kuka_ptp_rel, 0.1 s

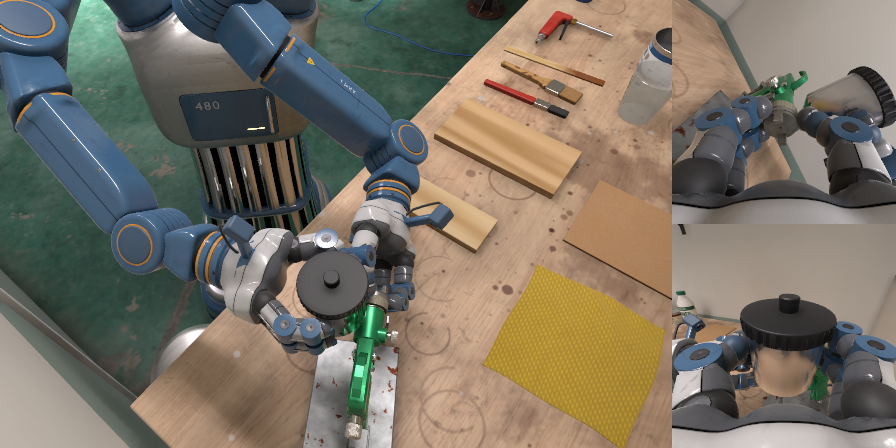R joints 9 85 43 53 60 33 -42, 714 145 218, 45 89 5, 89 -45 -5, 59, tips 0 -39 116, 15 42 118, -15 42 118. L joints -29 90 -73 97 -3 -82 -154, 690 202 162, 96 -29 -3, -11 -47 88, 23, tips 0 23 115, 15 -20 116, -16 -25 116. Torso joints 253. Camera 946 128 687, -56 6 -83, 12 99 -1

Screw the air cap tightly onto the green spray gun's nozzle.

R: GRIP(43.9)
L: PTP_REL {A1 -0.09, A2 -0.01, A3 0.01, A4 0.40, A5 0.02, A6 -0.32, A7 -0.03}
L: GRIP(21.9)
L: SET_thumb({thumb_x 0.0, thumb_y 4.1, thumb_z 1.0})
L: SET_index({index_x 1.1, index_y -2.1, index_z 0.0})
L: SET_middle({middle_x -2.1, middle_y -5.0, middle_z 1.0})
